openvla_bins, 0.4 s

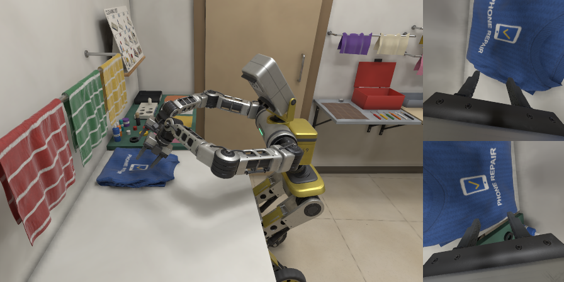R -314 0 1311, -62 70 36, -79 -53 -32, 59. L -280 85 1157, -62 70 36, 78 53 32, 59. Base. Camera 1526, 2 -88 -48

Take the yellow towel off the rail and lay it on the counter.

131 108 121 126 103 174 121 128 108 119 126 103 173 121 128 128 128
